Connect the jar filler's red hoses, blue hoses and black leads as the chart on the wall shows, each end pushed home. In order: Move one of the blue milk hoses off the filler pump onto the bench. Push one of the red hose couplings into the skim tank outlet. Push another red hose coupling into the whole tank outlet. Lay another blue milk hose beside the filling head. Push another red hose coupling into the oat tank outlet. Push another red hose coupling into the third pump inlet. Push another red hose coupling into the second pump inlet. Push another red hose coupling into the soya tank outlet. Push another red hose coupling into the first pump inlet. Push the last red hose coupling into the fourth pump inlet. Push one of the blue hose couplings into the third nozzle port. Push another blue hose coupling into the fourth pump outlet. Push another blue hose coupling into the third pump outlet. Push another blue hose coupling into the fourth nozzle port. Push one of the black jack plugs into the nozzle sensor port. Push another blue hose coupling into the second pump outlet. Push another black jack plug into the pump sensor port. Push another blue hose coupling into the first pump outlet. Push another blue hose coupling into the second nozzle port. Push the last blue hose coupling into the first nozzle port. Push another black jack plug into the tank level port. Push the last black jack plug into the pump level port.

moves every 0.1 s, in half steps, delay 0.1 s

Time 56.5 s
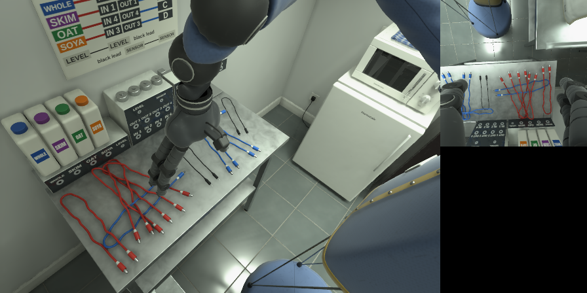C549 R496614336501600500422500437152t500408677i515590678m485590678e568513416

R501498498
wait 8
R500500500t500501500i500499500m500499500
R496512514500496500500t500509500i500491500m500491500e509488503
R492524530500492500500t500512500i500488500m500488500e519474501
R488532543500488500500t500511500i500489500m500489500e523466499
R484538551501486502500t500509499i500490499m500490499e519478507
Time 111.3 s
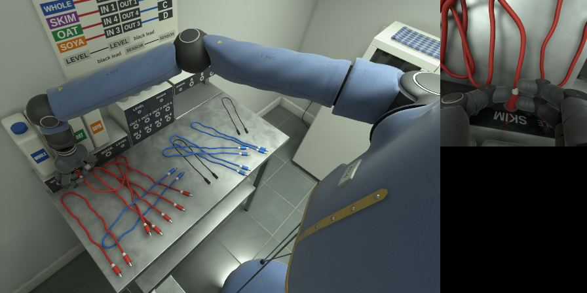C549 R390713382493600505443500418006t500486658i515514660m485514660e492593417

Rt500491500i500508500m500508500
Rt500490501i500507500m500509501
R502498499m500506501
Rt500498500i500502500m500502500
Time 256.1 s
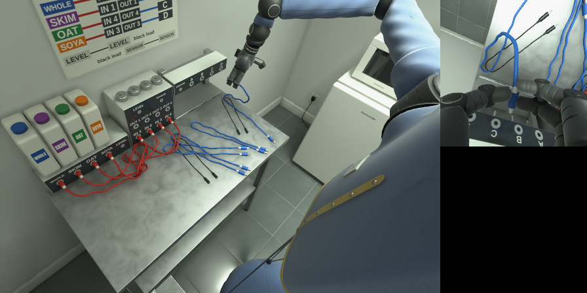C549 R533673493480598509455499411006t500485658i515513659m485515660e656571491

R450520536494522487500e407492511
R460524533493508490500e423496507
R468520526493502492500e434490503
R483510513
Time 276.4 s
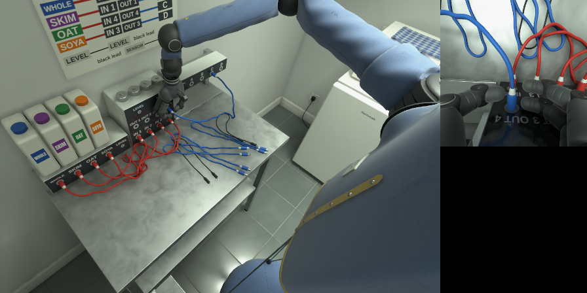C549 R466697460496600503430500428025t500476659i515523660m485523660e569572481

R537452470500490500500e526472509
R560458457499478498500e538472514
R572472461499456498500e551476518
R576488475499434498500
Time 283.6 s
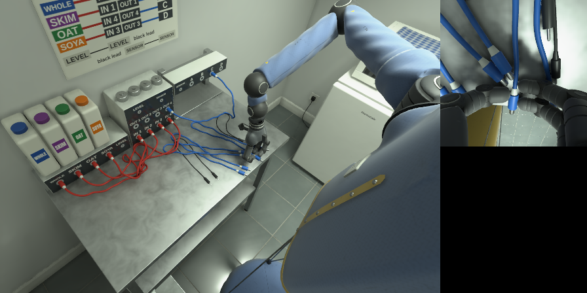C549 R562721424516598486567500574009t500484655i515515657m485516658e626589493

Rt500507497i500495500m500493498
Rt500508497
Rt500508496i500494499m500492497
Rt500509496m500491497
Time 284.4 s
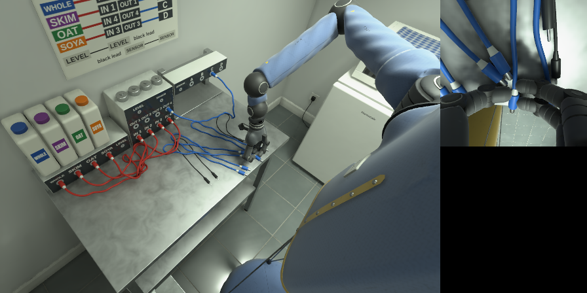C549 R562721423516598486567500574006t500485657i515512657m485516659e626589493

hold
R501480498494500494500e498486501
R498456499490502488500e499474502
R481440499489520491500t500509495m500491496e515472502
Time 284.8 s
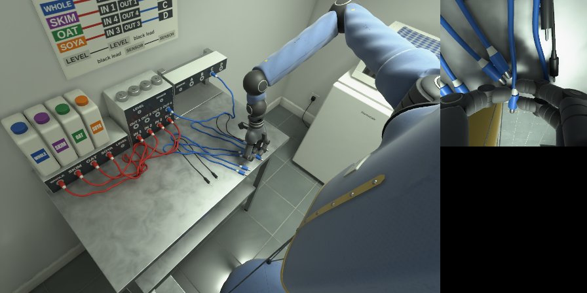C549 R562718424519597483567500574005t500485658i515511658m485515659e625588494

R465434502490540495500t500510494i500494497m500490496e532474501
R452430508494556500500e546476501
R444430509494568502500
R440430508494572502500t500511494m500489495
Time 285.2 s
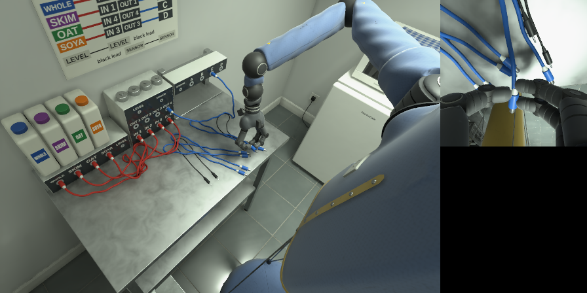C549 R554703425513595472588502547005t500485658i515511658m485515660e630582494

R438430508495572504500
R437436507497570505500
R437440505497572505500e539486497
R437450505499572504500
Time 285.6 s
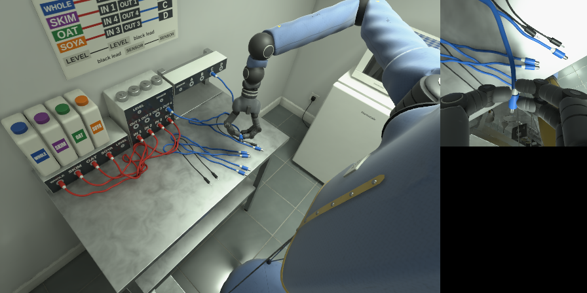C549 R539689427494594468600505494005t500486658i515511659m485515660e640579493

R435460505502574506500
R432474504502572506500
R432484504504572505500
R430492504507572502500
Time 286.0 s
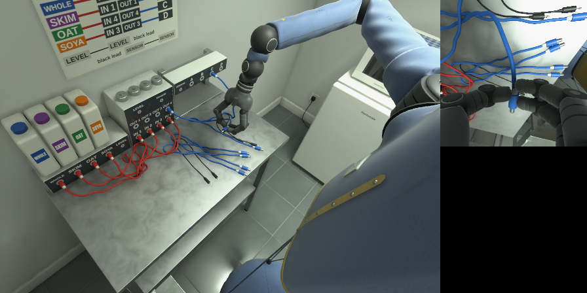C549 R524682429475594478581508442005t500486658i515511659m485515660e641578493

R428498503506572500500
R428502503506572500500e400486501
R428502503508572498500
R428502503507572496500
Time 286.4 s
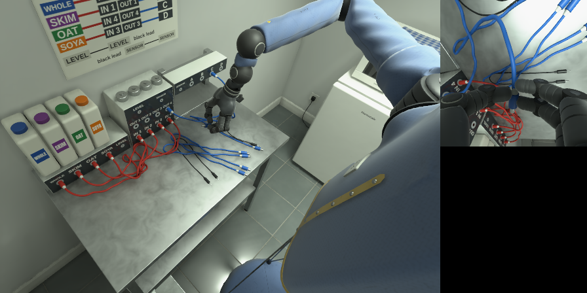C549 R507682432469595498538510408005t500486658i515511659m485515660e623577494

R426504504507572496500e355486477
R424502504507572496500e350480468
R424502504506572494500e354484461
R426500504504570493500e358480451
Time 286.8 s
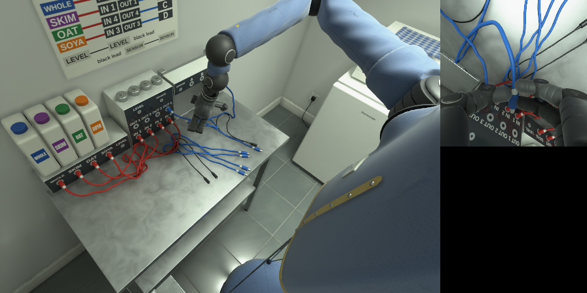C549 R491683434477596517485513402005t500486658i515511659m485516660e592573489

R428506503504568493500e364460443
R428510511503562491500e377442439
R429520520502552491500e391448437
R441530526500532492500e419458447
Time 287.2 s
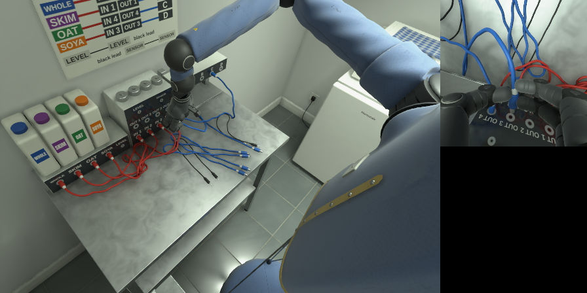C549 R475686437494596526442517421005t500486658i515511659m485516660e562565477

R455534530496514493500e444466459
R466532531496504495500e465488475
R475528527497500497500e480516489
R485516513e494522500
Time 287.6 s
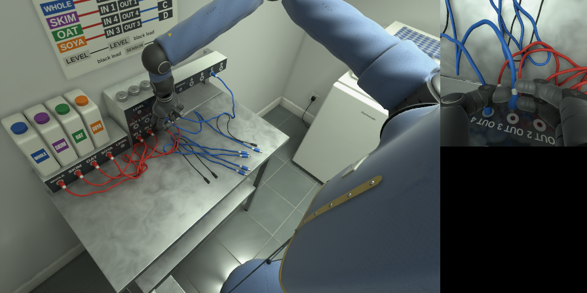C549 R465694444502597524434519427005t500486658i515511659m485516660e548557468

Re498510501
Rt500510494i500494497m500489495
Rt500508496i500496499m500491497
R501498498
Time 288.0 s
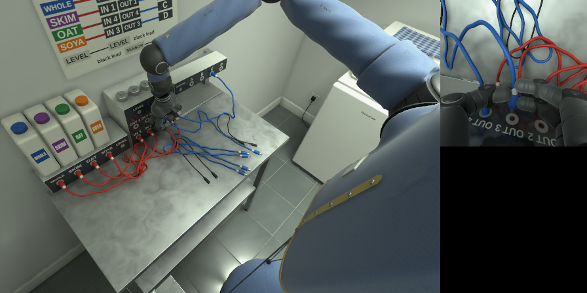C549 R464695445502597524434519427005t500486658i515511659m485515660e547559467

Ri500496498
Ri500495497m500491496
R502498499t500507496i500496498
Rt500506496i500497498m500493496
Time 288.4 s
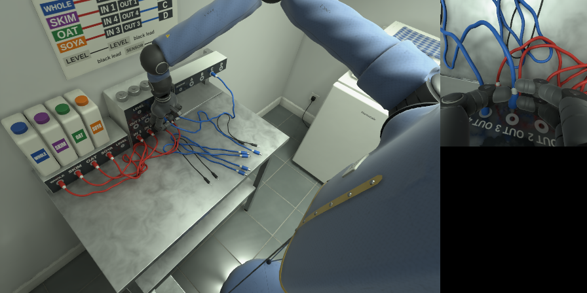C549 R464696445502597524435519427005t500486659i515511659m485515661e547559467

Rt500506497i500497499m500493497
hold
hold
hold
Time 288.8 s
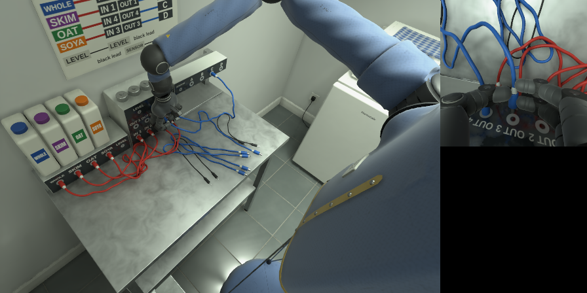C549 R464696445502597524435519427005t500485659i515511660m485515661e547559468

R487494504496504495500
R472494513493506492500
R474498512494506494500
R484502509
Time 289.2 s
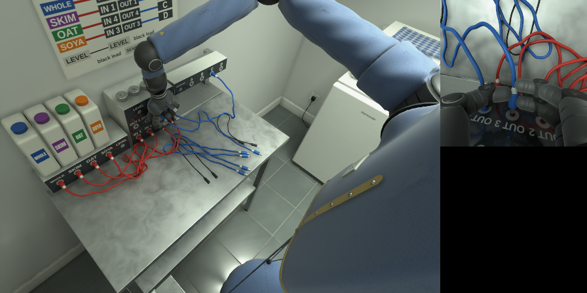C549 R461695447506598520433519428005t500485659i515511660m485515661e545560466

R492500507
R497496503
hold
Rt500507495i500496497m500492496
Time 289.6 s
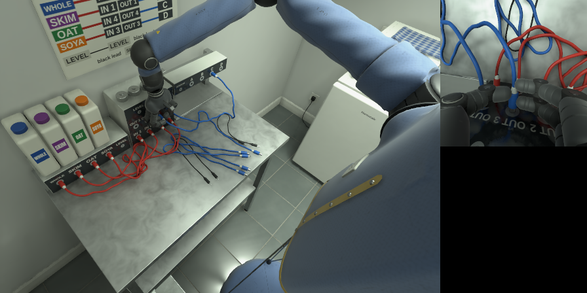C549 R459696449507598519433519429005t500485660i515511660m485515661e544561465

Rt500509495i500495497m500491496
Rt500510494i500494497m500490495
Rt500511493i500493496m500489495
R498496499t500513491i500491495m500487493
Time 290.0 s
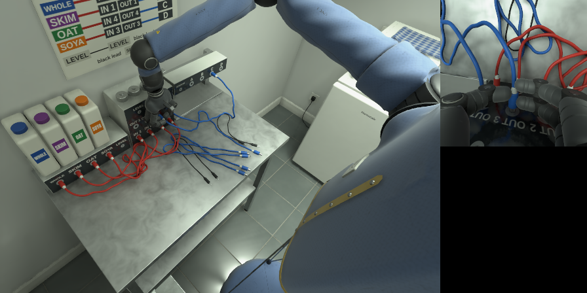C549 R459696449507598520433519429005t500485659i515511660m485515661e544561465

R492498502t500515490i500490494m500486492
R490498507
R486498510
R485498511m500485493
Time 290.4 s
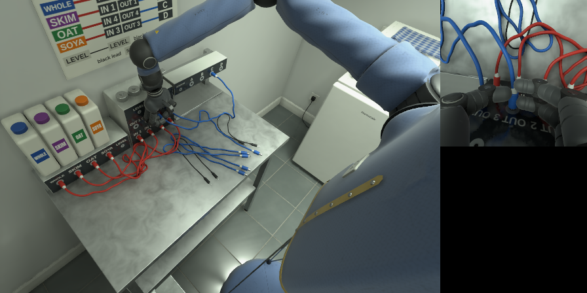C549 R458696450507598519433519429004t500486659i515509659m485515661e543562465

hold
hold
hold
R498498501
R501498496t500510493i500496497m500491495
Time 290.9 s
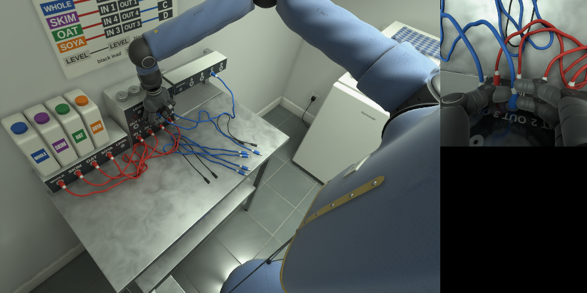C549 R457696450507598519433519429004t500486659i515509659m485515661e542562464

Rt500499497i500505499m500500497
Rt500492500i500512501m500506499
R501498496t500491500i500512501m500508499
Rt500491501
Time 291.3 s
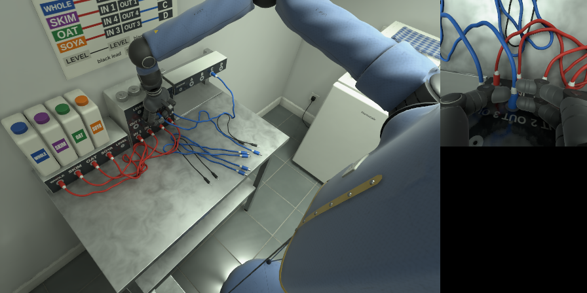C549 R457696450507598520433519429009t500484658i515514659m485516659e543562465

Rt500496500
R503494495t500499500i500501500m500501501
R505476488e499484496
R513458479500498500500t500501500e506474500
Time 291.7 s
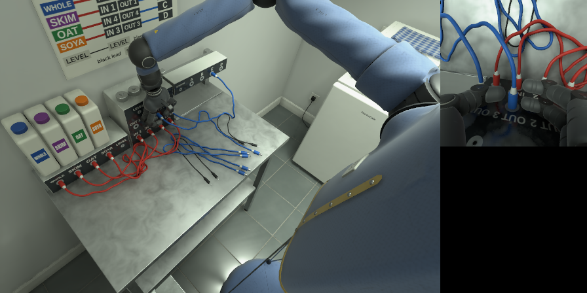C549 R457696450507598520433519429025t500476659i515523660m485523660e543562465

R533452463500490500500e522470510
R555458454500478500500
R571474464498456501500
R581490478496434499500
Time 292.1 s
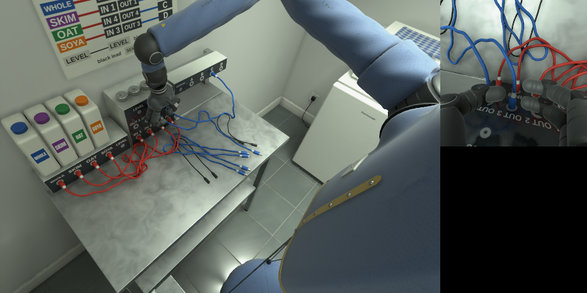C549 R464687443504598520439519423024t500476658i515523660m485523660e548554467

R584498489495424497500e585480545
R581498490495424497500e586484543
R580498488495424497500e590490542
R580498488495424497500e591492537
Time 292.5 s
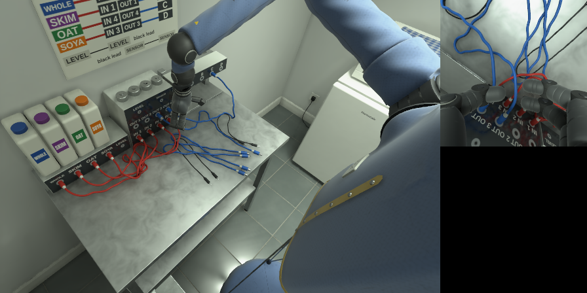C549 R481686440495598517488516402024t500477659i515523660m485523660e566549476

R583498490496424495500
R581498490496424495500
R581502490496424495500e602536540
R579504491496422495500e599544537
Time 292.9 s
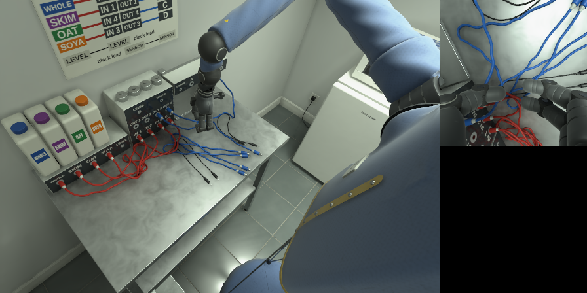C549 R499686438490599509544513411024t500477659i515523660m485523660e585547484

R579510491498424494500e583526525
R576514489499424496500e574518517
R578518489500422494500e577542520
R580522488502422493500e575546519
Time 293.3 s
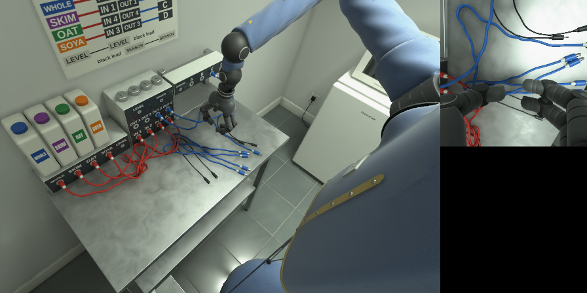C549 R516689436490599501587509451024t500477659i515523660m485523660e604553489

R580528488503424495500e564532512
R578530489503424495500e552520507
R578534489503424495500e545518505
R578536487503424495500
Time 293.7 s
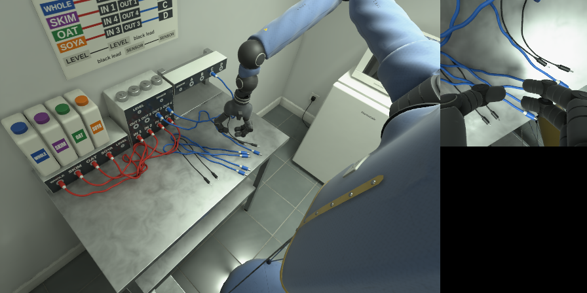C549 R534695434494600497599506508024t500477659i515523660m485523660e617560492

R578538489505422494500
R576538489505424496500
R570536489506432498500e556552504
R560528490506442498500e564570504
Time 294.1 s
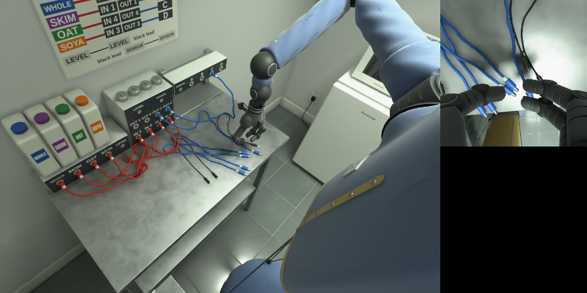C549 R552704432499600498578502562024t500477659i515523660m485523660e626565493

R546520492504458499500e551558501
R529512493502472499500
R513506494
hold
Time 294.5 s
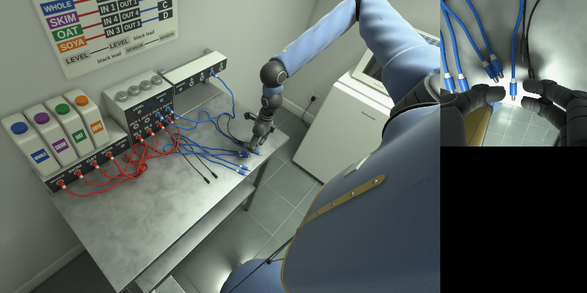C549 R562709431500600500552500585024t500477659i515523660m485523660e636576494

R499496498500500500500
hold
hold
hold
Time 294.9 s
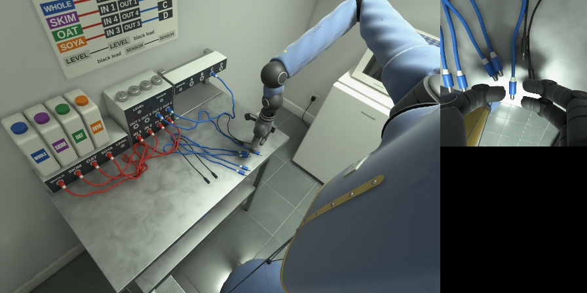C549 R562709431500600500551500586024t500477659i515523660m485523660e636576493

hold
R499498496
R498496494
hold
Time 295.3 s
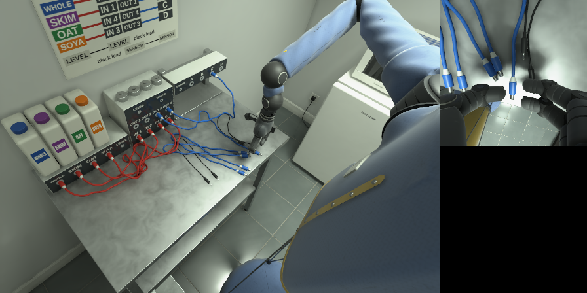C549 R562709431500600500551500586024t500477659i515523660m485523660e636576493

hold
hold
R512506492499496496500
R521516487497492490500
R524522484495490489500
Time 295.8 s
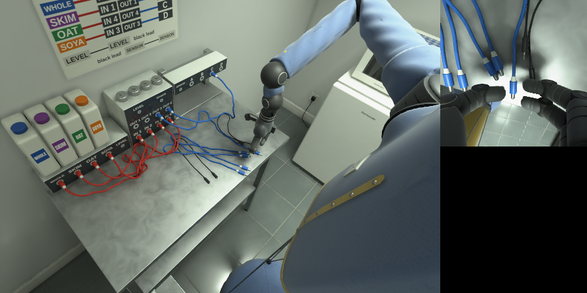C549 R563710430501600499550500586024t500477659i515523660m485523660e636577494

R524522484495492489500
R517522488
R506524494499498498500
R501526498e514538498
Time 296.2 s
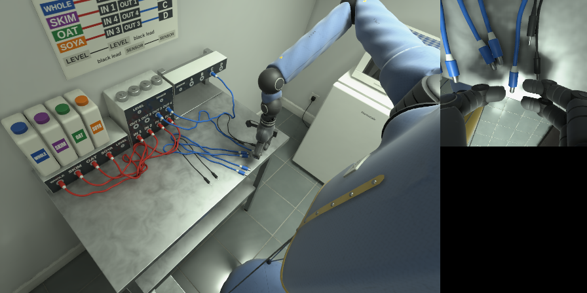C549 R568715427508600496546500589024t500477659i515523660m485523660e633579494

R498524499e516538499
R492514502
R485502505
R481498506
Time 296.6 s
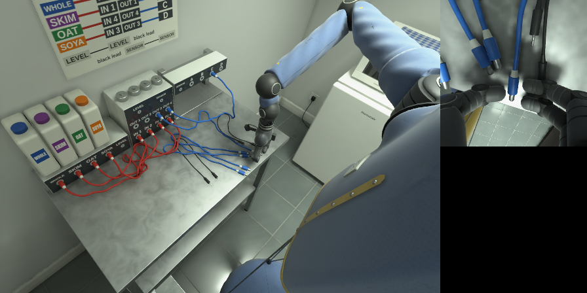C549 R568721428508600496545500589023t500477659i515522660m485523660e632585494

R481498506
R483498507
R485500507i500500501
R490500503
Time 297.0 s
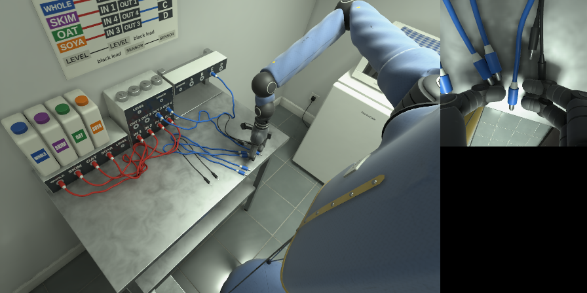C549 R564721430508600496545500589023t500477658i515522660m485523660e630585494

Ri500500501
hold
hold
Ri500501502
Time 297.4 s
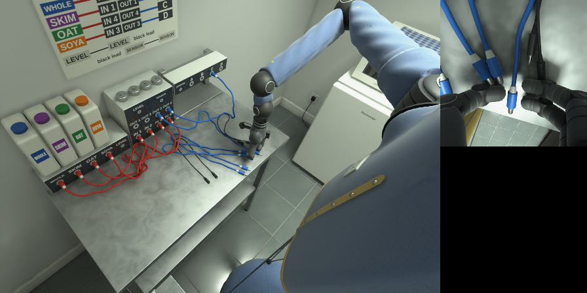C549 R562721430508600496545500589023t500477658i515521659m485523660e629585494

R499498498t500501500i500500501m500499500
R501498502t500504498i500498499m500496498
R502500501t500507497i500495498m500494497
Rt500510495i500493497m500491496
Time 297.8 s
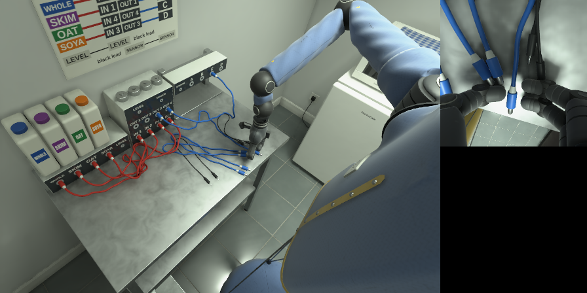C549 R562721431508600496545500589021t500478658i515520659m485522660e630585494

Rt500509496i500492497m500492497
Rt500505498i500495498
Rt500503500i500497500m500496500
Rt500504499
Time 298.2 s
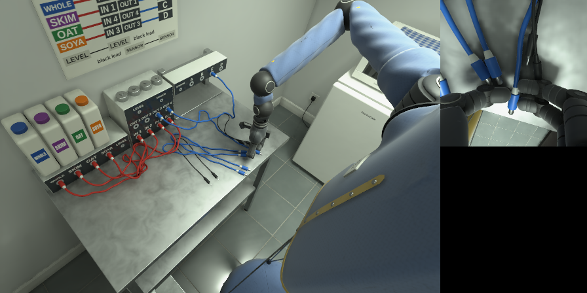C549 R563721431508600496545500589008t500484656i515515657m485516658e630585494

Ri500497500m500495499
Rt500505498i500495499m500494498
Rt500507497i500494498m500493497
Rt500508496i500493497m500492497
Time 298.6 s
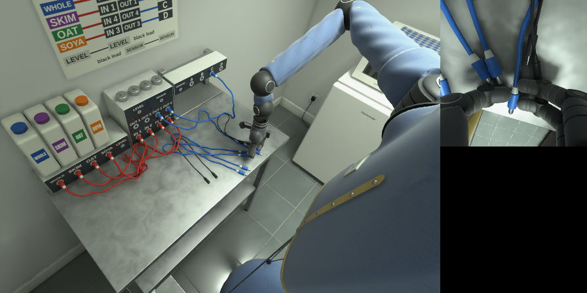C549 R563721431508600496545500589008t500485656i515514658m485515659e630585494

Rt500509496i500493497
Rm500491497
hold
Ri500493497
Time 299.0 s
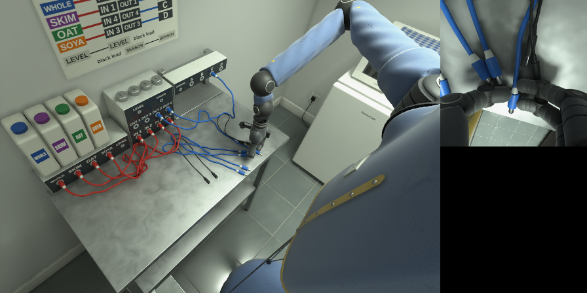C549 R563721431508600496545500589007t500485657i515513658m485515659e630585494

R499486498499500496500t500510495
R499462498495500489500
R497444509492514486500t500509495i500493497
R491436526492536488500t500510495m500490496
